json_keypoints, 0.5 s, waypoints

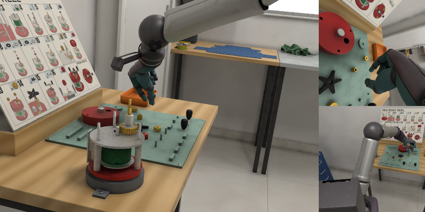R 522 -408 60, -35 -21 -91, 50 -86 0, 9, tips 15 30 124, 15 64 125, 6 43 74, -10 40 66, -22 39 59. Base. Camera 588 554 339, -10 -95 -29, -99 8 8
{"arm": {"points": [563.9, -383.0, 169.3, 515.0, -395.2, 59.5, 529.5, -420.3, 59.6], "thumb": [14.9, 29.5, 123.9], "index": [15.3, 63.8, 125.2], "middle": [6.5, 43.3, 74.1], "ring": [-10.1, 39.9, 65.9], "little": [-21.6, 39.2, 59.1]}, "base": [0.0, 0.0, 0.000]}

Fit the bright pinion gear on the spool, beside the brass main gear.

{"arm": {"points": [581.9, -374.5, 151.9, 532.4, -388.1, 42.2, 550.9, -415.6, 42.3], "thumb": [14.9, 27.5, 123.9], "index": [14.6, 66.5, 125.2], "middle": [6.5, 43.2, 74.7], "ring": [-10.1, 39.7, 65.4], "little": [-20.9, 39.3, 58.5]}, "base": [0.0, 0.1, 0.000]}
